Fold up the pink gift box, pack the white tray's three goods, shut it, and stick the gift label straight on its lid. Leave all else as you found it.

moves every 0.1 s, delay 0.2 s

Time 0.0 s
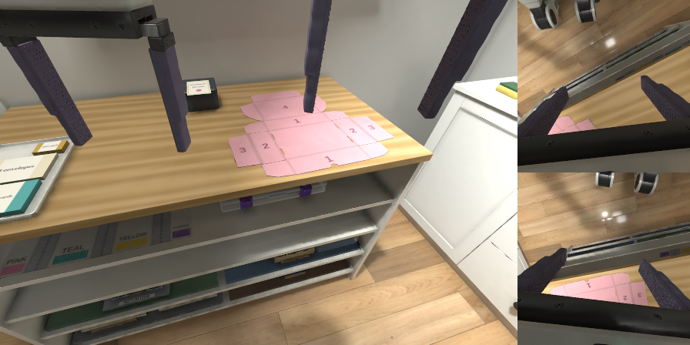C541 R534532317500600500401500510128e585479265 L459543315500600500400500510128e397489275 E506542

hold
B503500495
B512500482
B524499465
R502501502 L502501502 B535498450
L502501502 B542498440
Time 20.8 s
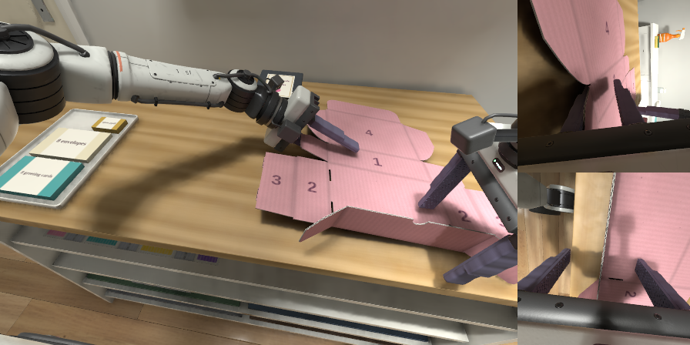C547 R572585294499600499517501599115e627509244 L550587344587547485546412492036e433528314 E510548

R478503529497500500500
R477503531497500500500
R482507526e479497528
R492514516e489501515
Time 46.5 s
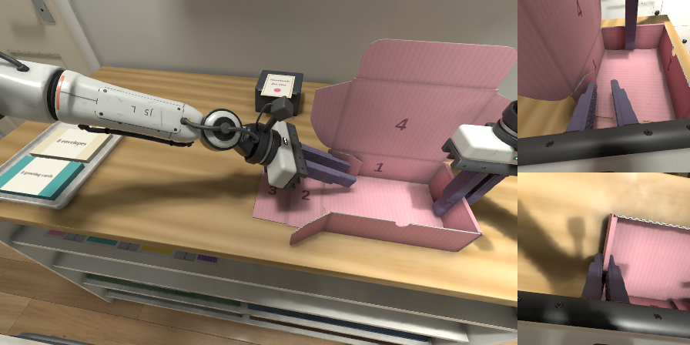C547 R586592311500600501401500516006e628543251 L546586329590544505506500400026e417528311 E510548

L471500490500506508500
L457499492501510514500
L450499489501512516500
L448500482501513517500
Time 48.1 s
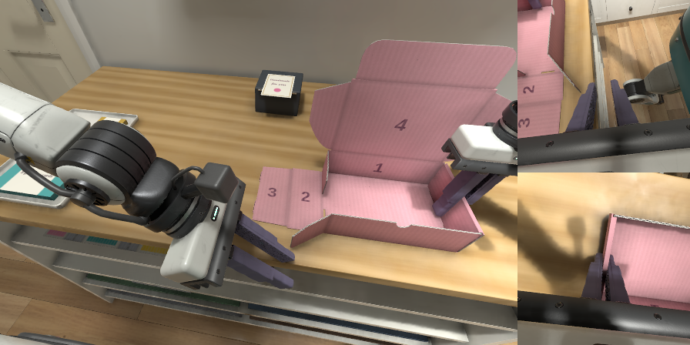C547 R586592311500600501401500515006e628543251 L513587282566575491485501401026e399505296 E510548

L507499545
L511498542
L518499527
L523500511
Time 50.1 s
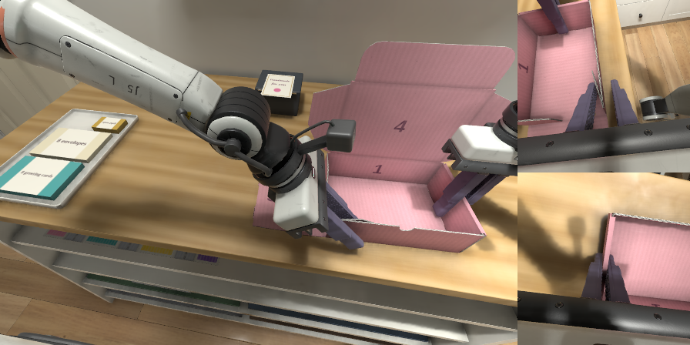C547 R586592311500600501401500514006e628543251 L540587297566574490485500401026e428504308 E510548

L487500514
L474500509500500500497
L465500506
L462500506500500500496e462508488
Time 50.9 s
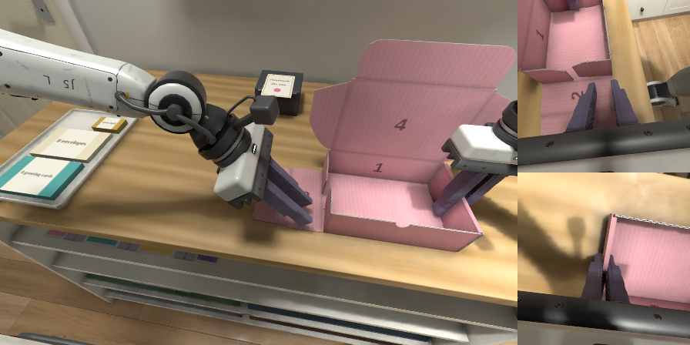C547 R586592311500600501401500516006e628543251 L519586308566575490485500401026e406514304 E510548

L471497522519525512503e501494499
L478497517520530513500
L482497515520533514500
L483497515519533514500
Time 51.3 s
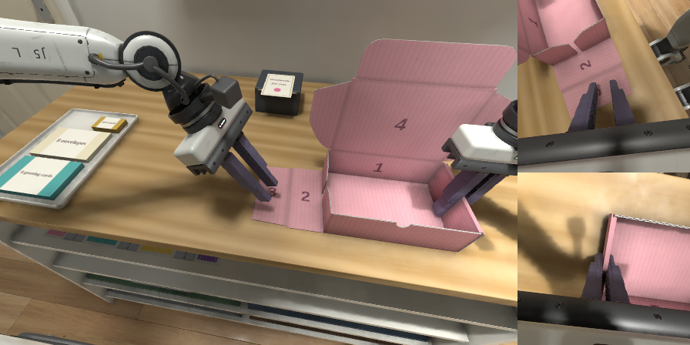C547 R586592311500600501401500515006e628543251 L504585318552585491455518412022e399515300 E510548

L485501510515533514500
L487506505511534515500e525490509
L489508503509535515500e528492510
L489508504508535515500e527494509
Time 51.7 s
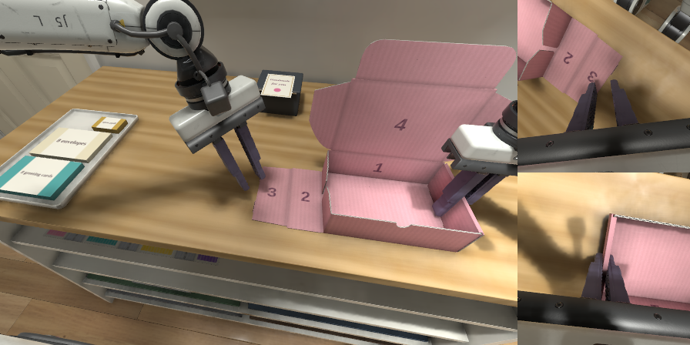C547 R586592311500600501401500515006e628543251 L497585323529596493415522452025e406512303 E510548

L488508505508535516500e526493507
L489506505508532515500e523493505
L494503503505520509500e513495502
hold
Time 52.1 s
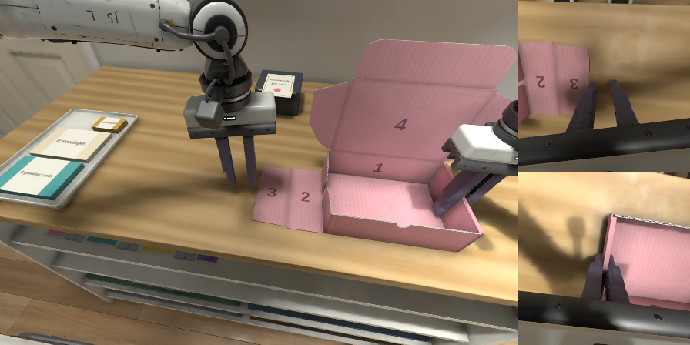C547 R586592311500600501401500515006e628543251 L492588325503600497400503504025e418508307 E510548

hold
hold
L500507501500500500514
L500513503500501500500
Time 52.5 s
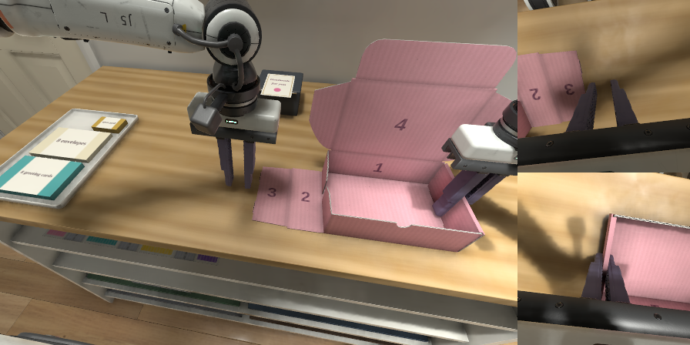C547 R586592311500600501401500515006e628543251 L491588325497600500401497515025e421507307 E510548

L501513502
L503509500
L506505499
L507501499
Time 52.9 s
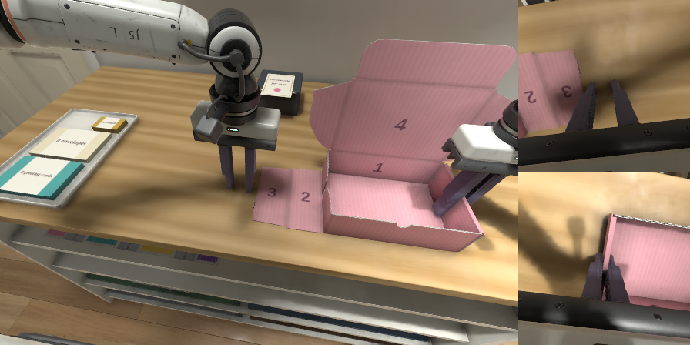C547 R586592311500600501401500515006e628543251 L491593326497600500401497516038e422509308 E510548

L505498499500500499500
L503496500500500498500
L503493500499500494500
L503492500498500489500
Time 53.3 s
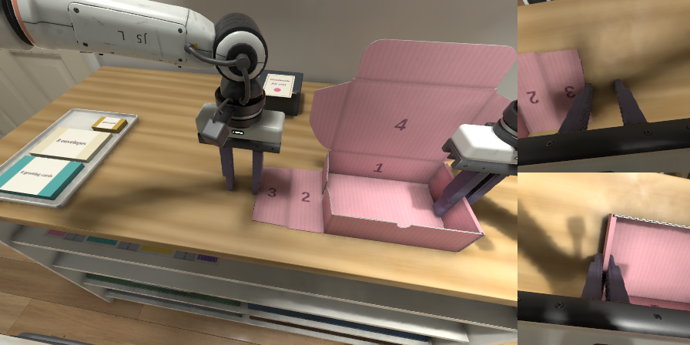C547 R586592311500600501401500515006e628543251 L493593326498600500401498516039e423509309 E510548

L503491500498500485500
L505489499497500482500
L506488499497500481500
L508490499497500480500
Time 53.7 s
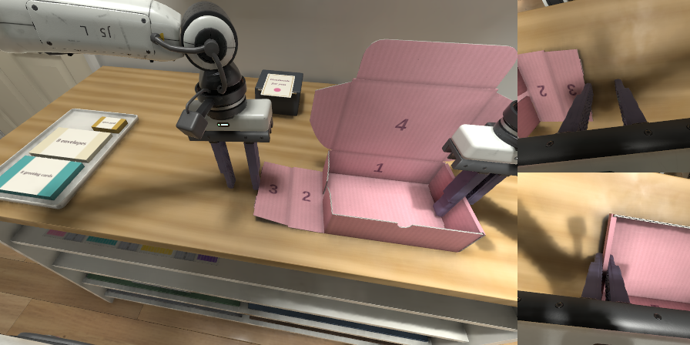C547 R586592311500600501401500515006e628543251 L493590326511599498402511516039e415512307 E510548

L512493498497500479500e471517488
L515497498496500480500
L518500497497500485500
L519502497498500491500
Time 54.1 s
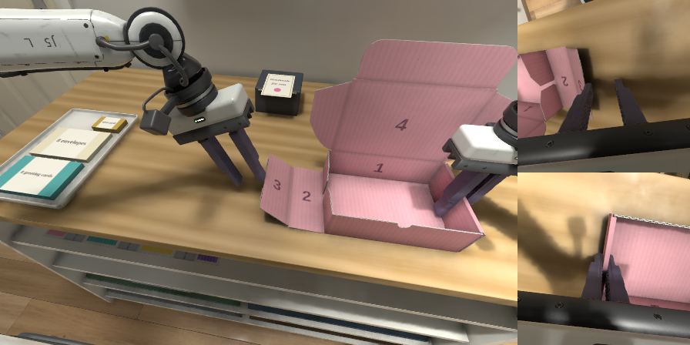C547 R587592311500600501401500515006e628543251 L498585325543590493411544515039e400519302 E510548

L519503496
L517499497500500499500
L516492498
L516487498
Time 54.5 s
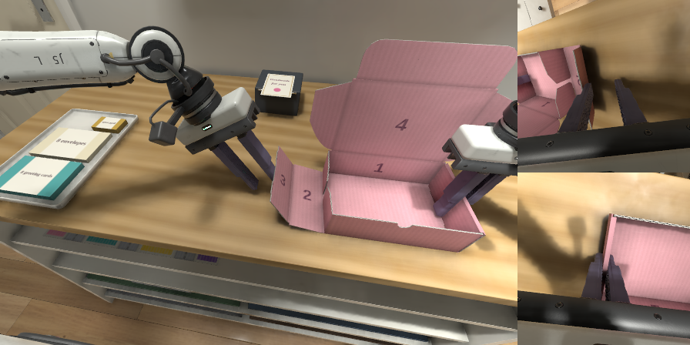C547 R586592311500600501401500515006e628543251 L505586324554584491417554514039e399524302 E510548

L518484498
L521484497
L524487496
L526490496e524488508
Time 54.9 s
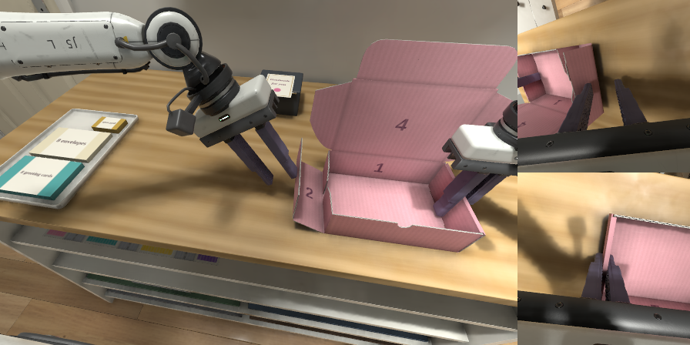C547 R587592311500600501401500516006e628543251 L512581323554584491417555514039e404521304 E510548

L528494496500500501500
L528497496500500502500
L526501496501500505500
L523505496502500508500
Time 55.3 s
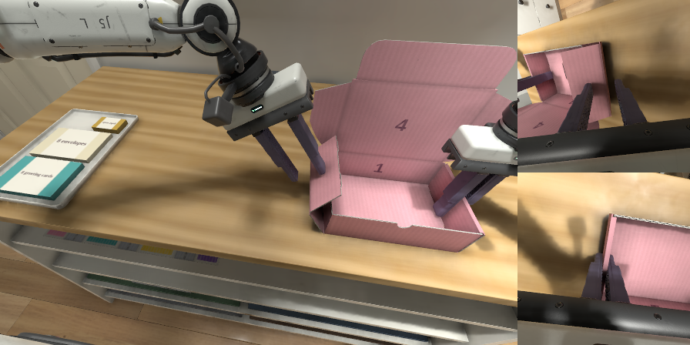C547 R586592311500600501401500515006e628543251 L524576321553584491417554514039e414516308 E510548

L517508497502500513500
L511510498503500517500
L508514499503500519500
L506517499503500519500
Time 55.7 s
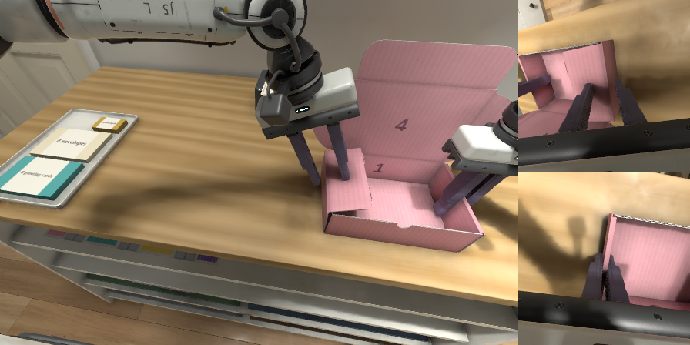C547 R586592311500600501401500515006e628543251 L533578319539592493409540515040e431511311 E510548

L504519500503500518500
L501521500503500516500
L498520501503500513500e531502494
L496518501502500510500e522500494
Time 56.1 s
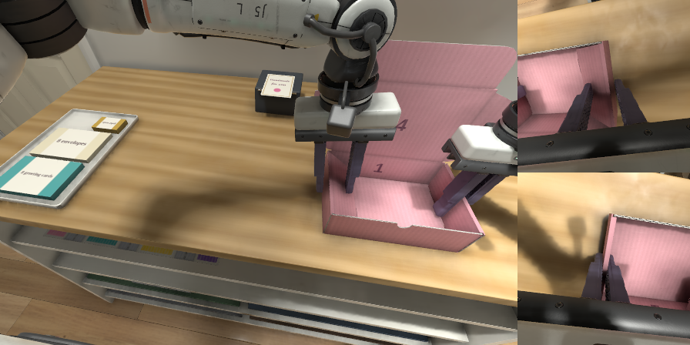C547 R586592311500600501401500515006e628543251 L536585319512599498402512516040e452508309 E510548

L497510501501500505500e511501497
hold
hold
hold
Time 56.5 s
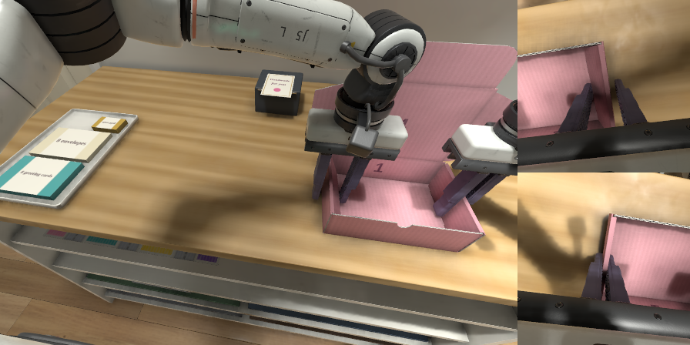C547 R586592311500600501401500515006e628543251 L534591319500600500401500516040e462508307 E510548

L498501501500500500460
L496501501
L495500501
L496499501
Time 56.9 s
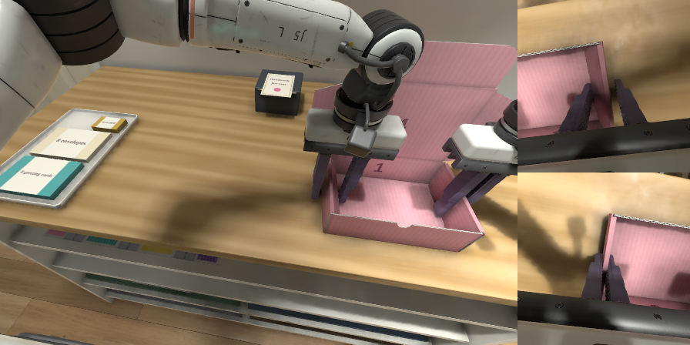C547 R586592311500600501401500515006e628543251 L534591319500600500401500516040e461508307 E510548

L497499501
hold
hold
hold
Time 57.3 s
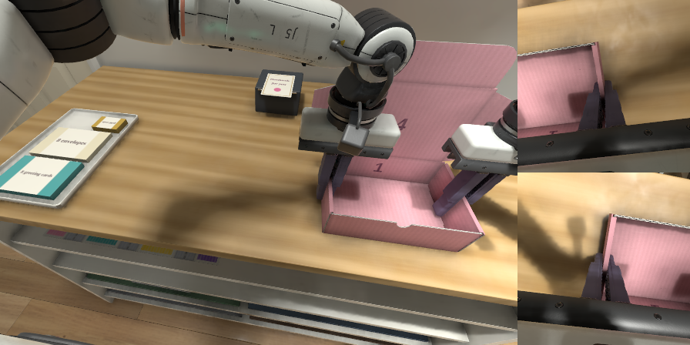C547 R586592311500600501401500515006e628543251 L532590319501600500401501516006e460508308 E510548

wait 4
L501504500500500500507
L501507499
L501509500
L501512500
L501513500
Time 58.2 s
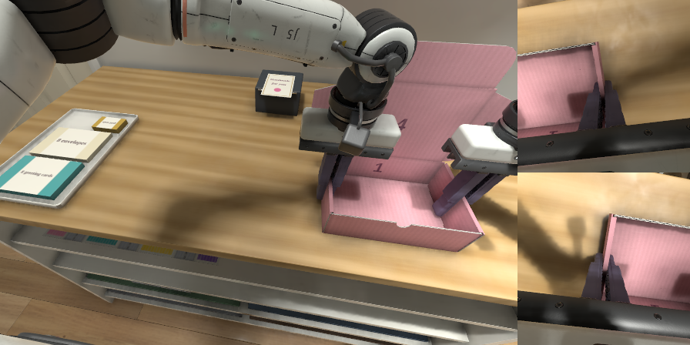C547 R586592311500600501401500515006e628543251 L532591320500600500401500516006e460508308 E510548

L501513499500501500507
L501514499
L500512499
L500507499
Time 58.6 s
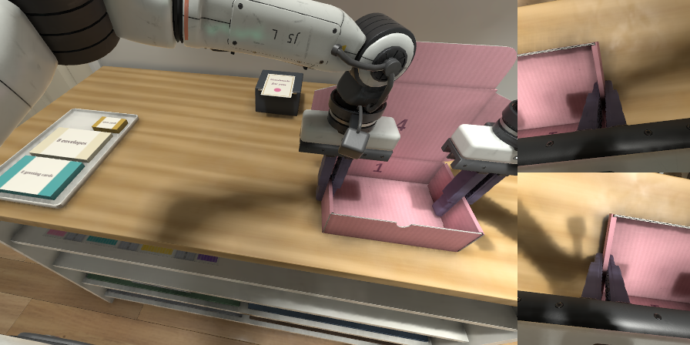C547 R586592311500600501401500515006e628543252 L533592320500600501401500516007e460508308 E510548

L500504499
L501503499499500500500
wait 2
R495497500 L496496499
R488491500e496492509 L488491500
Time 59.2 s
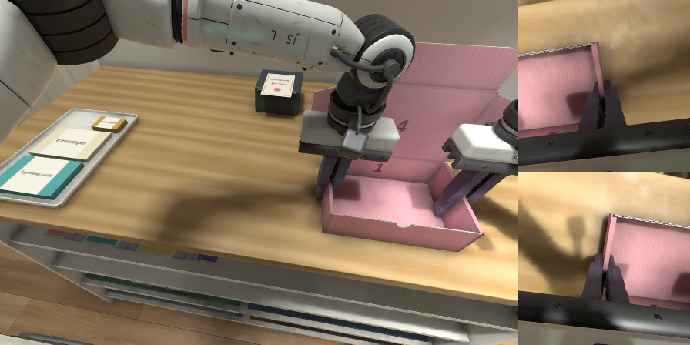C547 R586592311500600501401500515006e628543251 L532592320500600501401500516006e460508308 E510548

R476490501e494488513 L476491502
R465495502e489488520 L465495502
R460499503e487489522 L460499503
R460500503 L460500503
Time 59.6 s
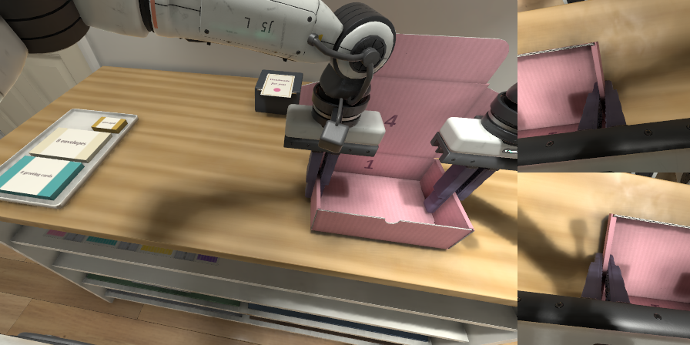C547 R578589311500600500401500516006e626541255 L525589320500600500401500516006e454506308 E510548

R460499502 L460499503
R460500502 L460500503
R460500503e479491523 L460500503e464497494
R460500503e479486522 L460500503
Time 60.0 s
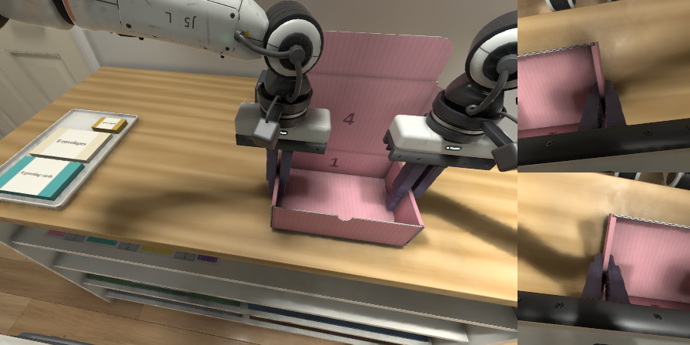C547 R561589312500600500401500516006e619538265 L507589321501600500401500516006e437504309 E510548

R460500503 L460500502
R460501503 L460500503
R460501503 L460501503
R462501502 L462502503
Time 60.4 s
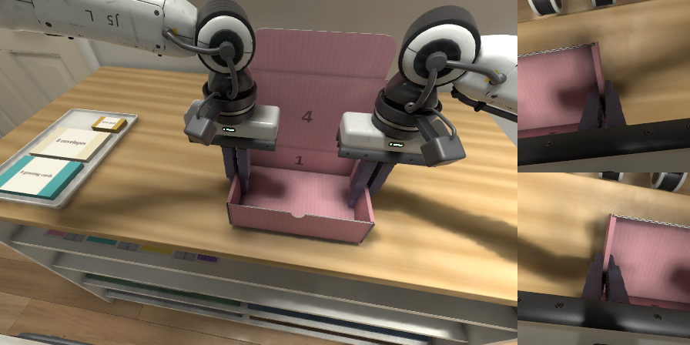C547 R543589314500600499401500516006e609534276 L490589322500600500401500516006e420504305 E510548

R470504502 L469505502e475504490
R480507502 L479507502
R490509501 L490508501
R497508500 L497507500
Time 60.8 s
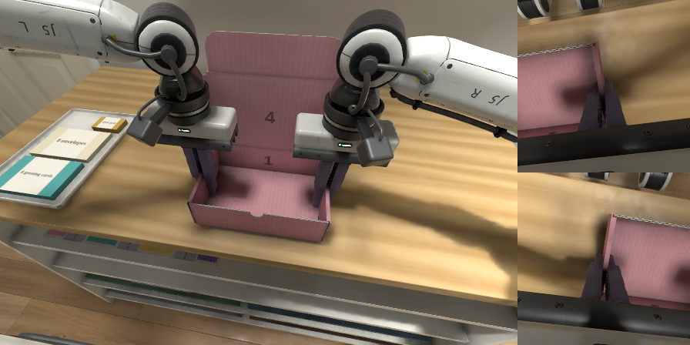C547 R529590315500600499401500516006e597535284 L475591323501600500401501516006e406506300 E510548

R500504500 L500504500
hold
hold
R500500500500500500500 L500500500500500500500
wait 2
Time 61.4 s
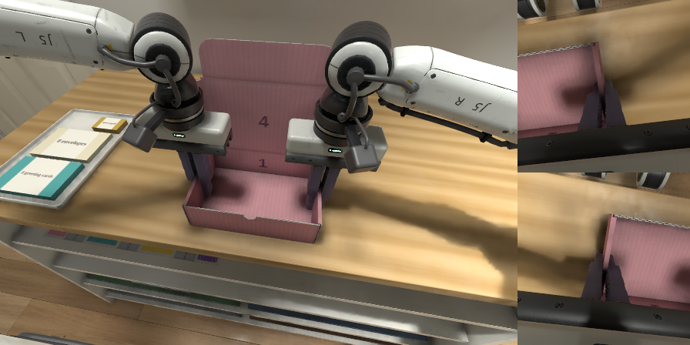C547 R527592315500600500401500516006e595536285 L473592323500600501401500516006e404507300 E510548

hold
R500500500500500500540 L500500501500500500540
R500500500500500500540 L500500501500500500540
R500500500500500500540 L500500500500500500540
R500500500500500500540 L500500500500500500540
R500500500500500500527 L500500500500500500540
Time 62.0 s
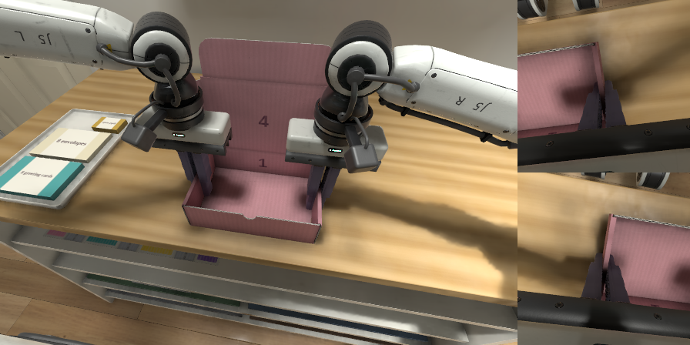C547 R527592315500600500401500516006e595536285 L473592323500600501401500516010e404507300 E510548

L500500500500500500540
L500501500500500500535
hold
L500500500
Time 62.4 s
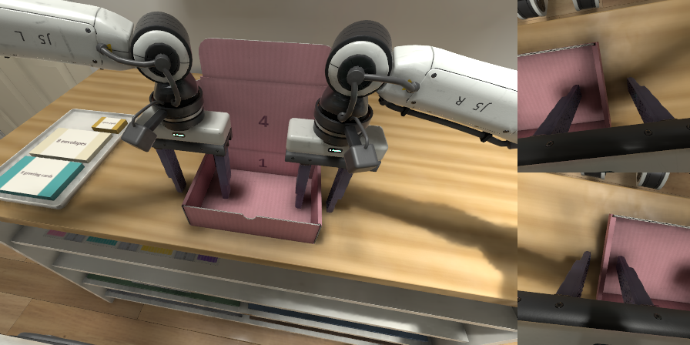C547 R527592315500600500401500516046e595536285 L473592323500600501401500516081e404507300 E510548

hold
R500496500 L500494500
R501486500500499500500 L500481499499500500500
R501474500e499482500 L497466499499498500500e499495496
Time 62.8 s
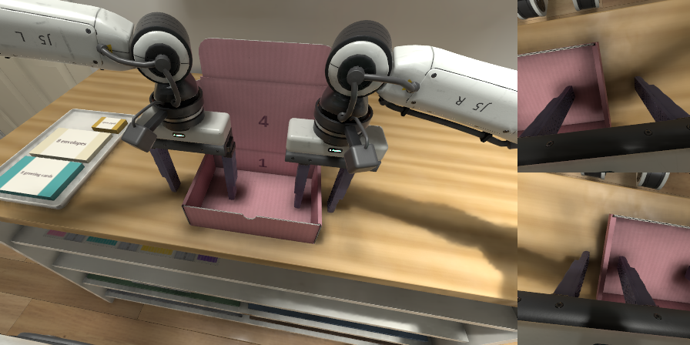C547 R527592315500600500401500516050e595536285 L473592323500600501401500516106e404507300 E510548

R501463500500501500500e500469498 L488454500500493500500e489483485
R504459498499505503500e505471495 L475455499500486500500e481481477
R511463495498512507500 L460470498500477500500
R517473494497518511500 L449486501499471500500
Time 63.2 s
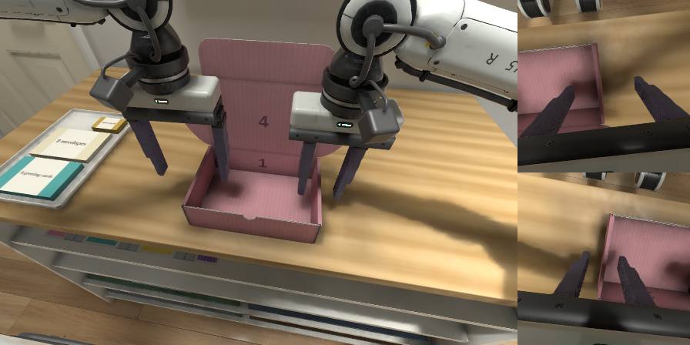C547 R527579315499600500401499517050e595528284 L470576323500600501400500509106e401503296 E510548

R520482493497521513500 L443495508499468500500
R521488493496521514500 L443499515500468501500e470514475
R520491494496521514500 L443502523500469501500e478512480
R520492494496522513500 L443504529500470501500e485512486
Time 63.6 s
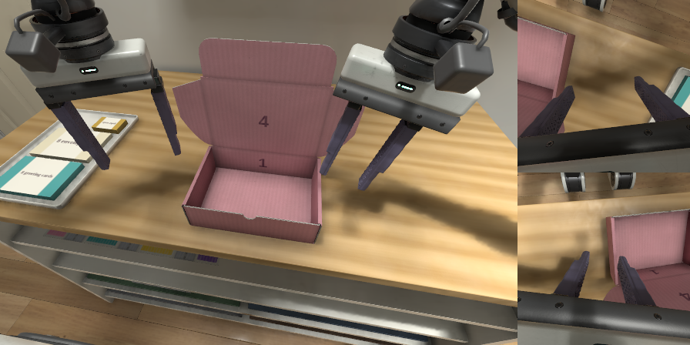C547 R534569312484599499409486539050e606525277 L450570324501600500404501471106e386505284 E510548

R519493495495521513500 L444506531500471501500
R517492497494520515500 L445507533500472501500
R515493500493519516500 L445508534500472501500
R512494503491518516500 L446510534500472502500
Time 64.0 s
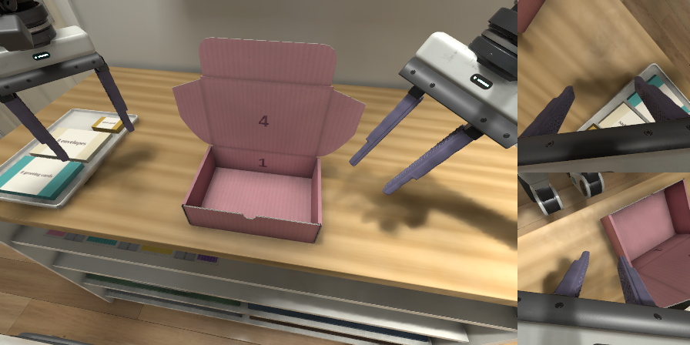C547 R544564310461592502435471570050e620529264 L423571337501600500431501428106e378511277 E510548

R509494505490517517500 L446513534500472502500
R507494506490515517500 L451517532501474501500
R505494508489514518500 L461519526501480501500
R504495510488513519500 L472517518501486502500
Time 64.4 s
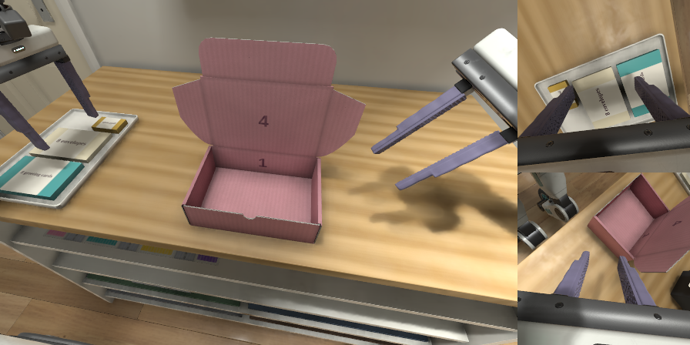C547 R548561311440580504464469588050e628535252 L400576351501600499467500406106e379514279 E510548

R504495511488513519500 L487509510
R503494511489513519500 L497503503
R503494512489513519500 L500500501
R502494515488513519500 L500500501500500500500
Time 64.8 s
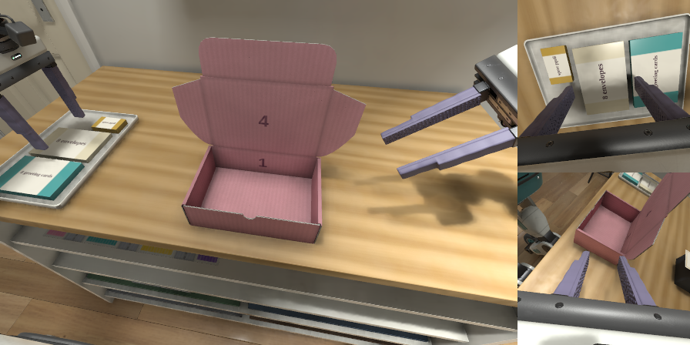C547 R550559315420560506491479597050e631540246 L390581358500600500483500401106e381516283 E510548

R499494520489513518500
R495495523491510515500
R490497524495505508500
R489499520
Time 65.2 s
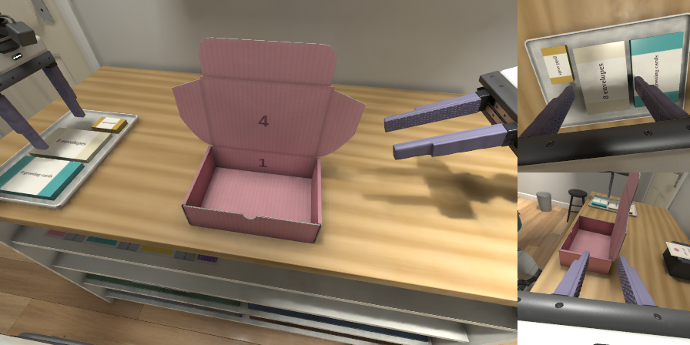C547 R551556323409538514514497599050e632544242 L390581358500600500483500401106e381516283 E510548

R493500511
hold
hold
hold
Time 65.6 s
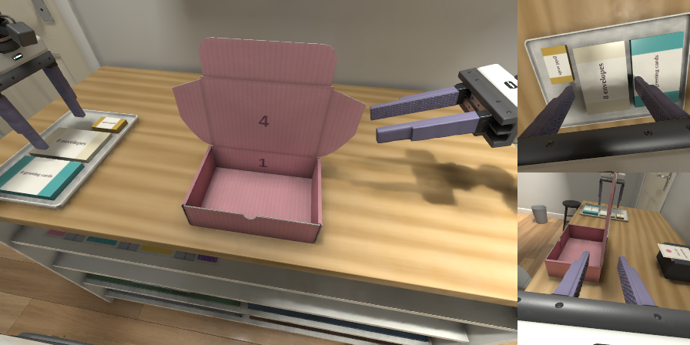C547 R547556329407534515516500599050e629547248 L390581358500600500483500401106e381516283 E510548

hold
hold
L499500500
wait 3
L500505507503500500500
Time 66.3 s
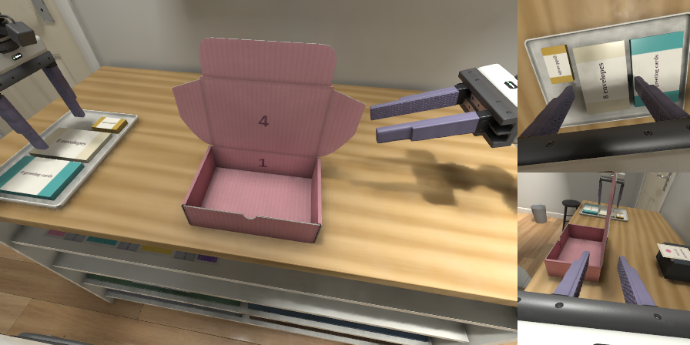C547 R547556329407534515516500599050e629547248 L390581358500600500483500401106e381516283 E510548

L499510514505499499500
L498512517505499499500
L499511516505500499500
L500510510
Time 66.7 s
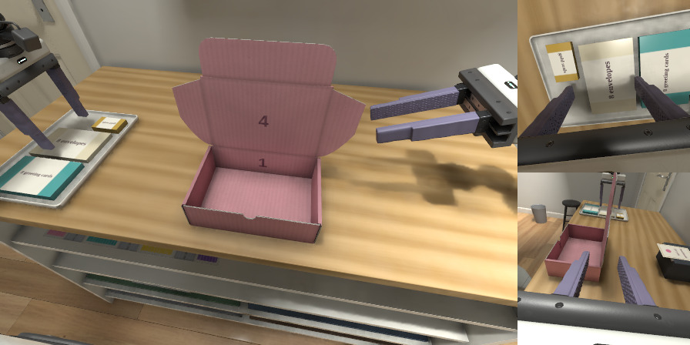C547 R547556329407535515516500599050e629547248 L389584362501600504484504401106e381517284 E510548

L500509503502500500500
L500507501
L500504501
L501502505
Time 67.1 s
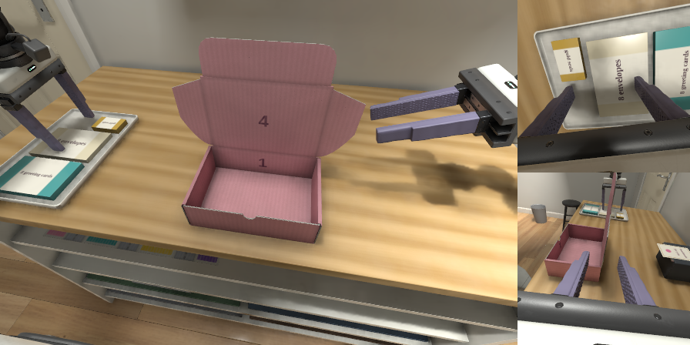C547 R547556329407535515516500599050e629547248 L389588365501600509484509402106e381518285 E510548

L501502509
L501501507
L500500503
L500496501
